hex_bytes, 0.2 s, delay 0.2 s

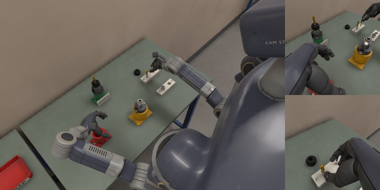R 43 847 780, -56 82 11, 20 0 98, 15, tips 15 26 125, 15 68 125, 6 44 74, -10 40 66, -21 39 59. L -170 779 381, 55 82 17, 28 1 -96, 81, tips 15 1 124, 23 -95 126, 6 -94 126, -10 -41 66, -22 -39 59. Base. Camera 962, -1 82 57, 100 1 0

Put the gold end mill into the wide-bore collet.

80C7FA80080C8067FCD96800800800800800800800800800800800800800800800800800800800800800292800800800800800800800800800800800800800800800800800800
